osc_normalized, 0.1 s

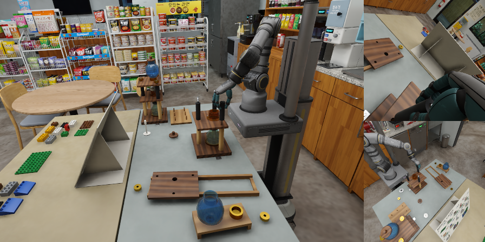R 308 248 245, -1 -1 -100, 100 -1 -1, 14, tips 13 25 104, 18 51 105, 3 53 105. Base. Camera 544 1064 615, -6 -89 -46, -99 10 -5

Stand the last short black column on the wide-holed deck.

[0.000, -0.002, -0.028, 0.000, 0.000, 0.000, 0.99, 0.000, 0.000, 0.000, 0.000, 0.000, 0.000, 0.000, 0.000, 0.000, 0.000, 0.000, 0.000]
